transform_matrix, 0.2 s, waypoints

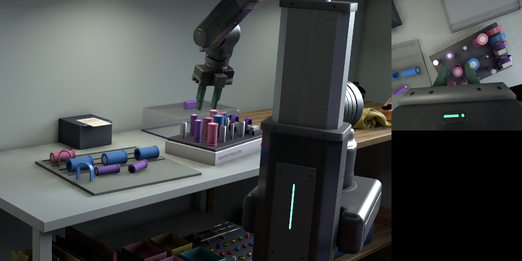R 321 404 146, 17 23 -96, 82 -58 1, 41. Base. Camera -1404 -274 514, 90 37 -23, 39 -92 6
matrix: 0.550 0.818 0.169 0.321 0.785 -0.576 0.229 0.404 0.284 0.007 -0.959 0.146; gripper: 0.041
base: 0.000 0.000 0.000

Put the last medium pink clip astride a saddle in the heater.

matrix: 0.600 0.781 0.172 0.277 0.752 -0.624 0.210 0.435 0.272 0.003 -0.962 0.143
